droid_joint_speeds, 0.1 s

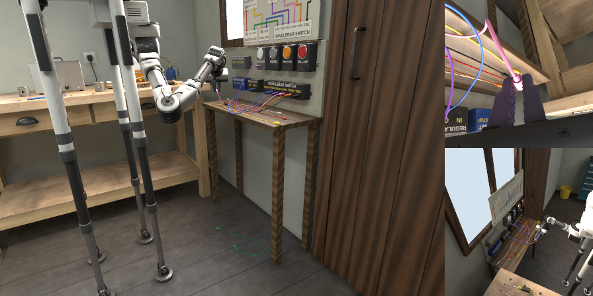R joints 101 51 -83 140 88 -88 -29, 569 -32 889, 29 58 -76, -90 44 -1, 11. Torso joints 615. Base. Camera -113 -1271 1061, 46 82 -33, 86 -50 -5

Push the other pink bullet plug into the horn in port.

[0.55, 0.10, 0.15, -0.04, 0.10, 0.03, 0.06, 1.00, 0.004, 0.000, 0.000, 0.00]
